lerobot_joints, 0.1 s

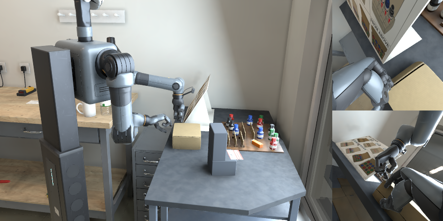R joints -2 3 -49 77 -81 -69 100, 501 -38 56, 58 -29 -76, 72 -27 64, 18, tips 17 23 124, 26 70 125, 6 44 75, -13 40 67. L joints 59 11 -62 57 63 -81 94, 586 -53 78, -49 -46 -74, -55 -50 67, 0, tips 23 -42 81, 23 -40 121, 6 -44 75, -13 -40 67. Torso joints 773. Base. Camera -597 -1229 723, 64 70 -33, 74 -67 0
{"right_j1.pos": -2.1, "right_j2.pos": 3.0, "right_j3.pos": -49.1, "right_j4.pos": 77.1, "right_j5.pos": -81.5, "right_j6.pos": -69.2, "right_j7.pos": 99.9, "right_grip.pos": 18, "right_thumb_x.pos": 17.1, "right_thumb_y.pos": 22.6, "right_thumb_z.pos": 123.6, "right_index_x.pos": 25.6, "right_index_y.pos": 69.9, "right_index_z.pos": 124.8, "right_middle_x.pos": 5.6, "right_middle_y.pos": 43.8, "right_middle_z.pos": 74.9, "right_ring_x.pos": -13.1, "right_ring_y.pos": 40.0, "right_ring_z.pos": 66.7, "left_j1.pos": 59.2, "left_j2.pos": 11.5, "left_j3.pos": -62.0, "left_j4.pos": 56.9, "left_j5.pos": 63.1, "left_j6.pos": -81.1, "left_j7.pos": 94.5, "left_grip.pos": 0, "left_thumb_x.pos": 23.1, "left_thumb_y.pos": -42.0, "left_thumb_z.pos": 81.2, "left_index_x.pos": 22.9, "left_index_y.pos": -39.8, "left_index_z.pos": 120.8, "left_middle_x.pos": 5.6, "left_middle_y.pos": -43.7, "left_middle_z.pos": 75.1, "left_ring_x.pos": -13.1, "left_ring_y.pos": -40.1, "left_ring_z.pos": 66.9, "t1.pos": 772.5, "forward.pos": 0.0, "left.pos": 0.0, "turn_left.pos": 0.0}

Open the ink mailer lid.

{"right_j1.pos": -1.7, "right_j2.pos": 3.5, "right_j3.pos": -48.4, "right_j4.pos": 77.2, "right_j5.pos": -80.9, "right_j6.pos": -68.6, "right_j7.pos": 99.8, "right_grip.pos": 18, "right_thumb_x.pos": 17.1, "right_thumb_y.pos": 22.8, "right_thumb_z.pos": 123.6, "right_index_x.pos": 25.9, "right_index_y.pos": 69.8, "right_index_z.pos": 125.2, "right_middle_x.pos": 5.6, "right_middle_y.pos": 43.6, "right_middle_z.pos": 75.0, "right_ring_x.pos": -13.0, "right_ring_y.pos": 40.0, "right_ring_z.pos": 66.9, "left_j1.pos": 59.0, "left_j2.pos": 11.1, "left_j3.pos": -62.4, "left_j4.pos": 56.3, "left_j5.pos": 63.0, "left_j6.pos": -80.8, "left_j7.pos": 94.5, "left_grip.pos": 0, "left_thumb_x.pos": 23.4, "left_thumb_y.pos": -44.1, "left_thumb_z.pos": 80.8, "left_index_x.pos": 23.7, "left_index_y.pos": -47.1, "left_index_z.pos": 123.8, "left_middle_x.pos": 5.6, "left_middle_y.pos": -43.8, "left_middle_z.pos": 75.4, "left_ring_x.pos": -13.1, "left_ring_y.pos": -40.0, "left_ring_z.pos": 66.8, "t1.pos": 772.0, "forward.pos": -0.1, "left.pos": 0.0, "turn_left.pos": 0.0}
